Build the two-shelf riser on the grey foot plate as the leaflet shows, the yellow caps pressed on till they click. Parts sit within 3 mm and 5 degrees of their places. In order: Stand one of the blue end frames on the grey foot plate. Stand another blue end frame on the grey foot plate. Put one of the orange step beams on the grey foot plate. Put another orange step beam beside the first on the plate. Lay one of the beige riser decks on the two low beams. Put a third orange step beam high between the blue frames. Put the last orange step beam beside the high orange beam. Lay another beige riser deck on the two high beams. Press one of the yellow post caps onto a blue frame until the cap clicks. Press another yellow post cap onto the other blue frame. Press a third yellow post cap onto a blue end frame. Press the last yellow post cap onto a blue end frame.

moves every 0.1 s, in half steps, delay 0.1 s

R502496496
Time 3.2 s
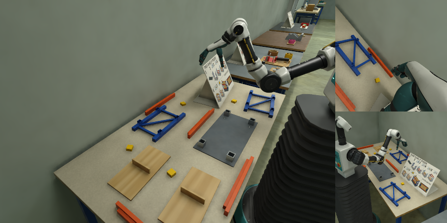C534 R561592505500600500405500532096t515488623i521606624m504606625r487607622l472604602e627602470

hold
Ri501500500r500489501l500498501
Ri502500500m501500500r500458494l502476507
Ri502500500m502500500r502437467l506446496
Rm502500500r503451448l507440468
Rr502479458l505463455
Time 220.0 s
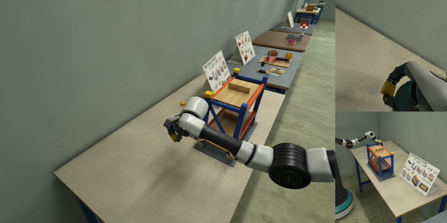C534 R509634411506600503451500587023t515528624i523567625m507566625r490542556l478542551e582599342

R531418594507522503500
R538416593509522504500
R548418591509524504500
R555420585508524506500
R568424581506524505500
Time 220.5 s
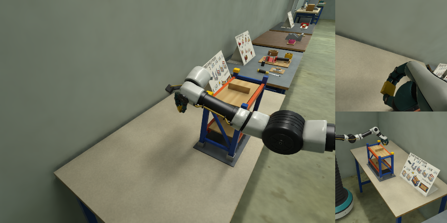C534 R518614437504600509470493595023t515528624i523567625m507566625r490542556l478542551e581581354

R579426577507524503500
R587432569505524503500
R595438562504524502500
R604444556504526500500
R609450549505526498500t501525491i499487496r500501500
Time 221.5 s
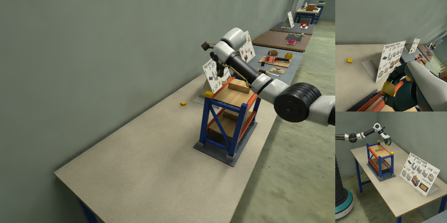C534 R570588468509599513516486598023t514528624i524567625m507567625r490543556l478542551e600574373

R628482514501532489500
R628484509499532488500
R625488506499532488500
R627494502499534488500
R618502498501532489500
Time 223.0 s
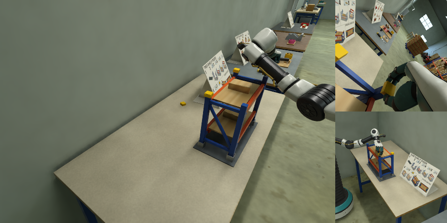C534 R621589472528596504555481581023t514528624i524567625m507567625r490543556l478542551e623580381

hold
hold
hold
R500498496
R500502496
R500508496
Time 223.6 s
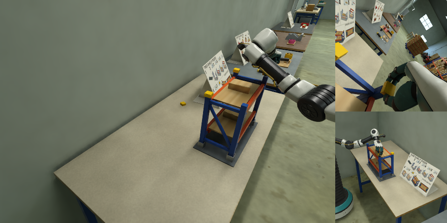C534 R622589471528596504555481581023t515528624i524567625m507567625r490543556l478542551e624581381

R502508496
R502508496
R503508495
R504504495
R511498496t504525491
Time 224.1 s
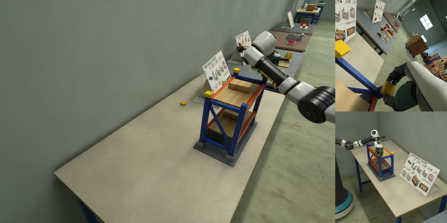C534 R621593471528596504555481581023t515528624i524567625m507567625r490543556l478542551e625583381

R512496497
R512498497
R508498497500502504500
R508498497499502511500
R511502496497500521500
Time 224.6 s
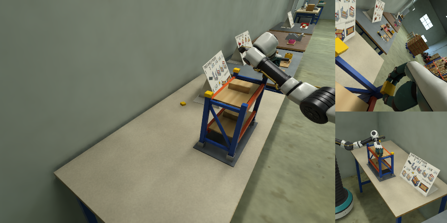C534 R623593472526597504556482581023t516528624i524567625m507566625r490543556l478542551e628583382

R512504497495500531500
R512504497495500533500
R509504495496500527500
R503504493498500519500
R501506494
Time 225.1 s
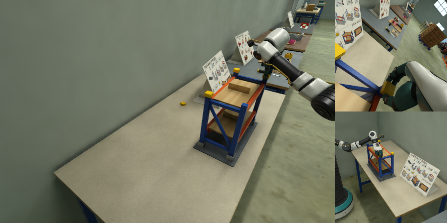C534 R624595472503600500558498581023t516528624i524567625m507566625r490543556l478542551e640581384

R503506495
R502510496
R502512496
R502516496
R501498498500500500500
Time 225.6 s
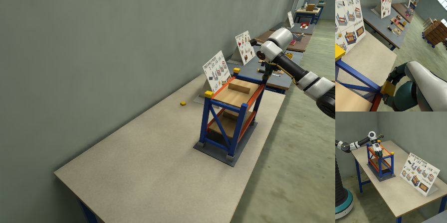C534 R624595472500600501558499581023t516528624i524567625m507566625r490543556l478542551e642581384

R502496496t501525491i498487496m499487495
R502498496
hold
hold
hold
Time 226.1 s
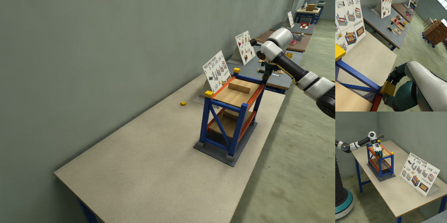C534 R624595472500600501558499581023t516528624i524567625m506566625r490543556l478542551e642581384

hold
R503498495498500499500t501523493i498489497m499488496
Rt500511497i499495499m500495498
Rt500499500i500501500m500501500
Rt500498500i500503500m500503500
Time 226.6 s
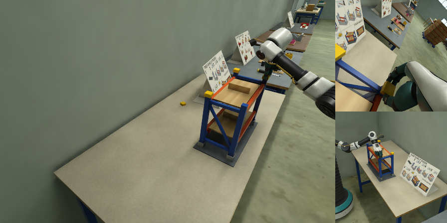C534 R624595472501600500558500581024t516527624i524567625m506567625r490543556l478542551e641581384

Rt500496500i500504500m500504500
Ri500504500
Ri500501500
R500496496t500498500m500501500r500500503l500499501
Rt500497500i500501500m500502500r500500504l501498505
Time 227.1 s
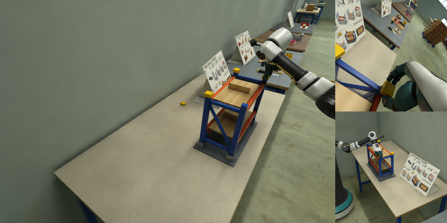C534 R624596472501600500558500581033t516523624i524572625m507571625r490543556l478541551e641581384

R500476496t500494500i500505500m500506500r500499504l500499504
R503446495501500503500r500498506l500500504
R507426490507502508500l501499504
R510424483513504515500r500498503l501499504
R506446478510504516500i500501500r500500502
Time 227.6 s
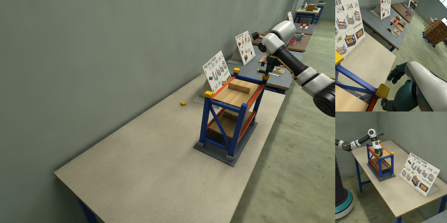C534 R624585471497600503559499581044t515517624i524576625m507577625r490541564l479539558e643576385

R500478476502502514500r500500502
R495498482r500500501
hold
R496498494
hold
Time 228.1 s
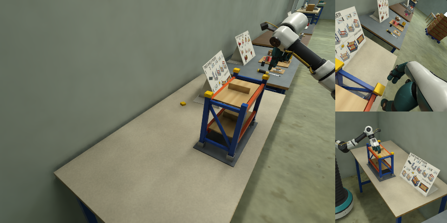C534 R624581468489599506560502580045t515517624i524577625m507577625r490540566l479539559e652573385

hold
hold
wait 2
B499498502
B498496503
B497495505
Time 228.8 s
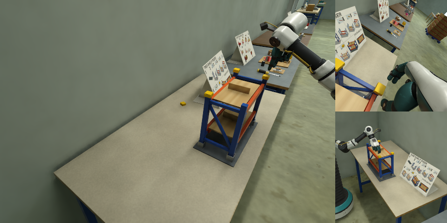C534 R623581468489599506560502580045t515517624i524577625m507577625r490540566l479539559e652573386

B496494506
B494492507
B494490509
B493488511
B492487512
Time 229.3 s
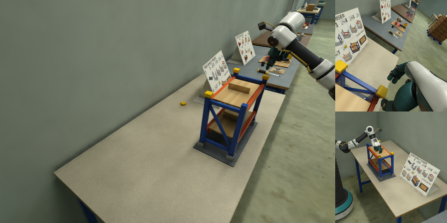C534 R622581471489599505557502582045t515517624i524577625m507577625r490540566l479539559e652573390

B491485513
B490483514
B489482516
B488481517
B488480518
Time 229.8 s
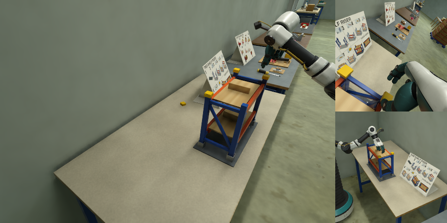C534 R618581477489599505553502585045t515517624i524577625m507577625r490540566l479539559e653573397

B487478520
B486477521
B486476522
B485474523
B484473524
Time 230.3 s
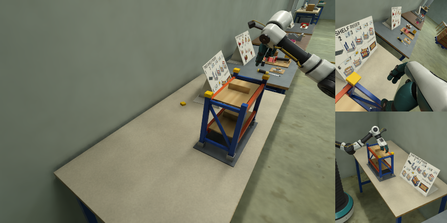C534 R612581484488599504546502589045t515517624i524577625m507577625r490540566l479539559e654573408

B483472525
B483471526
B482470527
B481468528
B481468529
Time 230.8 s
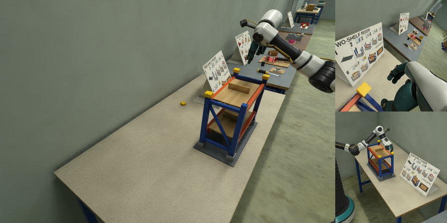C534 R605581493488599503537502593045t515517624i524577625m507577625r490540566l479539559e653573422

B481467529
B480466530
B480465531
B480465532
B479465532
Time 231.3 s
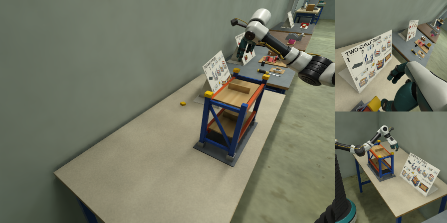C534 R595581503488599501526502596045t515517624i524577625m507577625r490540566l479539559e650573438

B478464532
B479463532
B479463533
B478463534
B478463533
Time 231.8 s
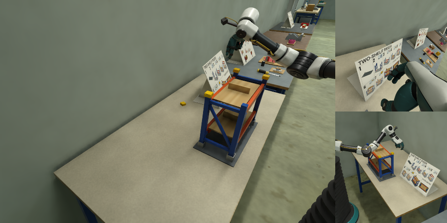C534 R582581512488599500514502599045t515517624i524577625m507577625r490540566l479539559e646573454

B478462533
B478462534
B478463533
B478462533
B478462534
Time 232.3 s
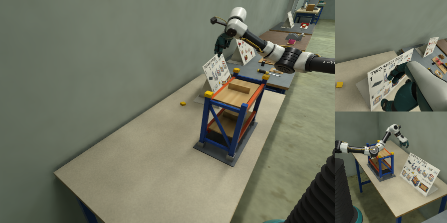C534 R570581519488599498503502600045t515517624i524577625m507577625r490540566l479539559e641573467

B479463534
B479463533
B478463532
B479464532
B479465532
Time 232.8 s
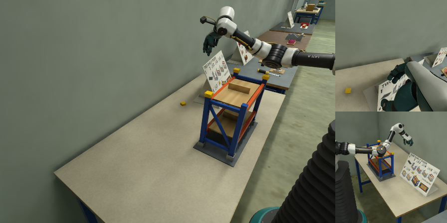C534 R554581525488599497489502599045t515517624i524577625m507577625r490540566l479539559e630573485

B480465531
B480466530
B480467530
B481468529
B481468529
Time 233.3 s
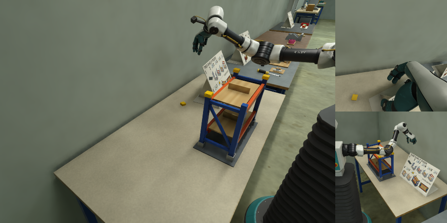C534 R541581528489599495478502597045t515517624i524577625m507577625r490540566l479539559e621573497

B482469527
B483470526
B483471525
B484473525
B484474524
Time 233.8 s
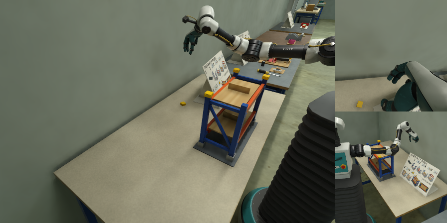C534 R528581531489599494468502595045t515517624i524577625m507577625r490540566l479539559e612573507

B485475523
B486476521
B486477520
B487479519
B489480518
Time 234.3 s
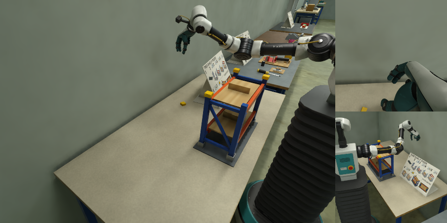C534 R518581531490599493461502592045t515517624i524577625m507577625r490540566l479539559e603573514

B489481517
B490483515
B491485514
B491486513
B492488511
